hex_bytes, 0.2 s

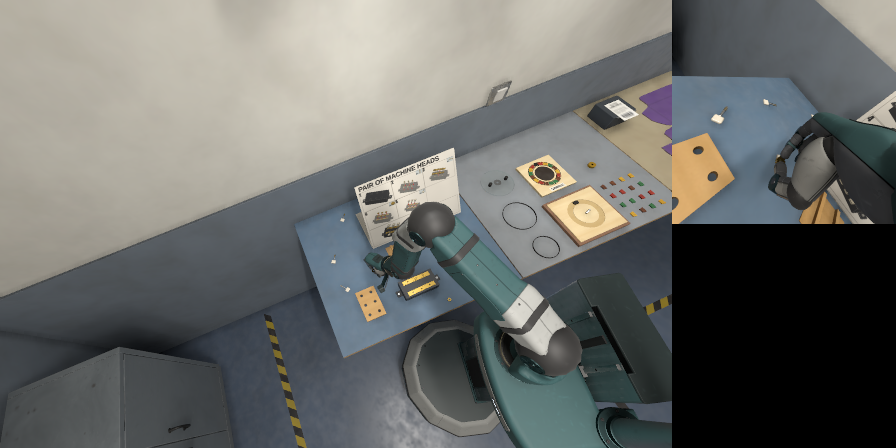R -5 1148 425, -4 100 -3, -64 -1 77, 2, tips 18 33 107, 18 57 108, 6 44 65. Base. Camera 1205, -12 87 49, 99 13 0

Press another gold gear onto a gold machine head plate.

69E6197F08068078D1FFD800800800800800800800800800800800800
